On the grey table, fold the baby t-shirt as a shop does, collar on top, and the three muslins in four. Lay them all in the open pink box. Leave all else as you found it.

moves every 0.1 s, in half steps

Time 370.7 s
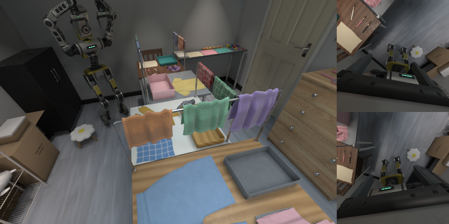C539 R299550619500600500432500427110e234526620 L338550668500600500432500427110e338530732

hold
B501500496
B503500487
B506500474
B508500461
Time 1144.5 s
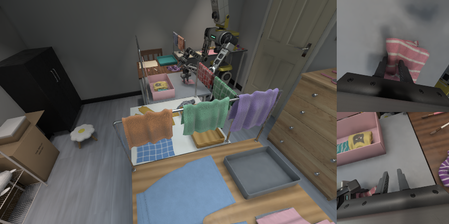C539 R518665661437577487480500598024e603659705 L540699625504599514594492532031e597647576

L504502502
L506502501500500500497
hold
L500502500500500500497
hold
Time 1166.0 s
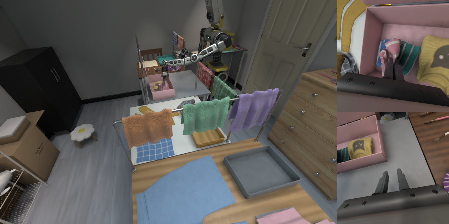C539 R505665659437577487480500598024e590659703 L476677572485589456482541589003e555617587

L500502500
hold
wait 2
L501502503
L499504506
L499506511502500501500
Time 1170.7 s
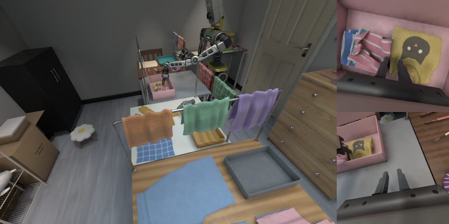C539 R505665659437577487480500598024e590659703 L473685593474595483480512597026e558622591

L502480505504500500500
L504470506504500500500
L505464503505500498500
L504458497505500498500
L504458493504500500500
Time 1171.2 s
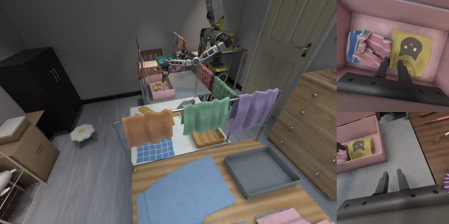C539 R505665659437577487480500598024e590659703 L474676593475596488480507598026e559624588

L505458489504500500500
L508458484505500498500
L507458481
L508462479503500499500
L510466480504500500500e505502473
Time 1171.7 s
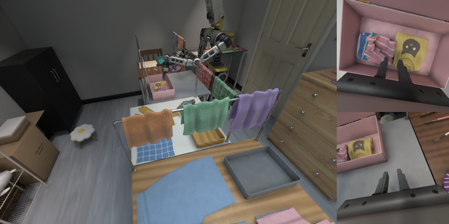C539 R505665659437577487480500598024e590659703 L476665589475597492480503598026e560625583

L514470476504500502500
L517472475504500502500
L517476475504500502500
L517480475
L514488482502500501500
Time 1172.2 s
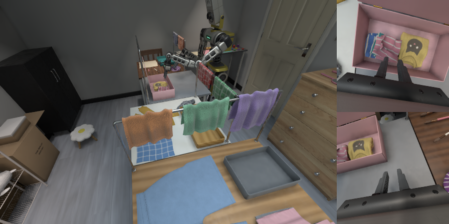C539 R505665659437577487480500598024e590659703 L481658582474596494480501598026e563628576

L508492488
hold
hold
hold
hold
Le501504512
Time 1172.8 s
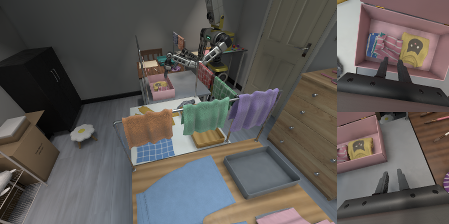C539 R505665659437577487480500598024e590659703 L482657581473596494480500598026e564628574

hold
hold
hold
L498502499500500500494
L498504499
L496508498499500502494
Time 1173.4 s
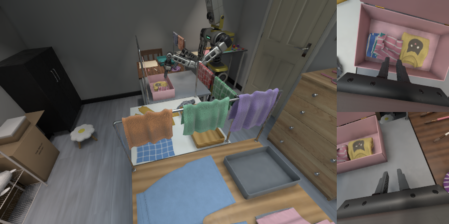C539 R505665659437577487480500598024e590659703 L481658581473596495480500598020e564629576

L495512497
L492518498500500500495
L490520497
L488524496499500502500
L484526496
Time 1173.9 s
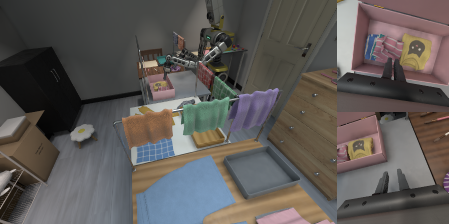C539 R505665659437577487480500598024e590659703 L479663580473596494480500598007e563629576

L484530496
L485530495
L487530495501500503503
L487528495501500503503
L487530495
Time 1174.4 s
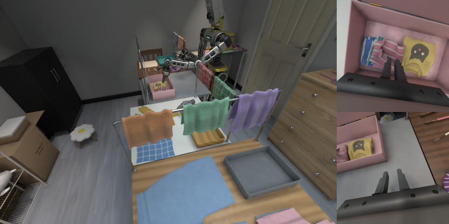C539 R505665659437577487480500598024e590659703 L475671579472596494480500598010e562627578

L485528495
L485530495501500503500
L485530495503500504500
L485530495505500503500
L485530495506500501503
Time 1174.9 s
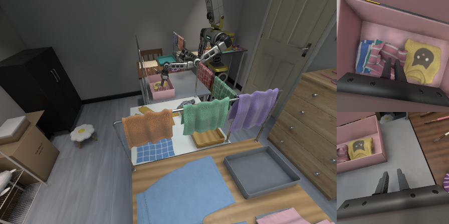C539 R505665659437577487480500598024e590659703 L471680577470595496480497598010e559624579

L488530494504500502500
L491528491503500504496
L496528485
L502526479
L502516474497500501500
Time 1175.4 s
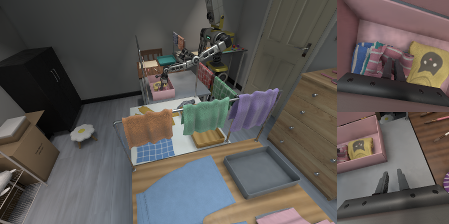C539 R505665659437577487480500598024e590659703 L469688574469595499480495598008e556618580

L504508471496498500500
L506504467494500499500
L508502466492500498503
L508502471492500498503
L505500476494500499497
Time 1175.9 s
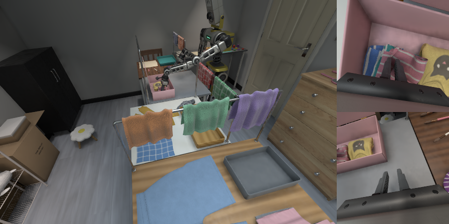C539 R505665659437577487480500598024e590659703 L471689565469595493480501598011e557619577

L504500479
L501500485496500498500
L500500491
L500498496
hold
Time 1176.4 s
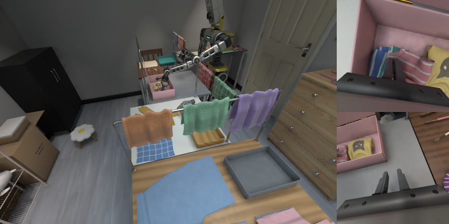C539 R505665659437577487480500598024e590659703 L471689562470595490480504598006e557618576

hold
hold
L502494501500500500520
L504486502
L504478504
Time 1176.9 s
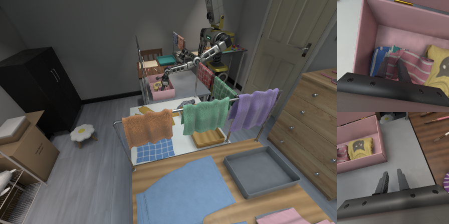C539 R505665659437577487480500598024e590659703 L472687562470595491480503598026e558620575

L502474510
L501480512501500498500
L499488515
L495494522503500499500
L494496529504500500500
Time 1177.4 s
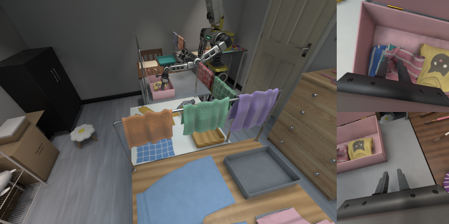C539 R505665659437577487480500598024e590659703 L472683566471595491480503598026e559622576

L494496535506500501500
L493498537508500502500
L494500529505500503500
L495500520504500502500
L497500510
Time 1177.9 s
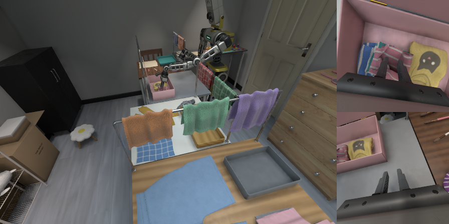C539 R505665659437577487480500598024e590659703 L470682574470595496480497598026e558622579

hold
hold
hold
L502500496500500500508
L501500494
L502502487
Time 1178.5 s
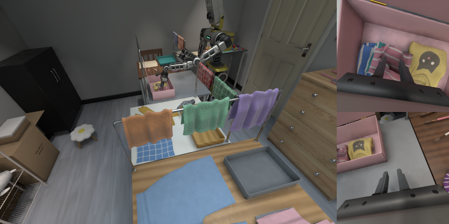C539 R505665659437577487480500598024e590659703 L470682573470595497480497598034e558622578

L502502483499500502500
L503502481
L504502479
L504502479497500501500
L502504483
